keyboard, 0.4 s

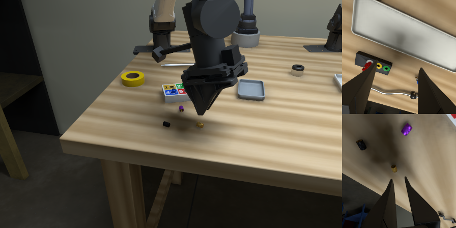R 60 287 471, 26 95 -16, 56 -1 83, 21. L 549 219 586, -5 100 -7, 100 5 -5, 75. Camera 331, -1 54 84, 100 1 0

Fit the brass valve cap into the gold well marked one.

R> f5
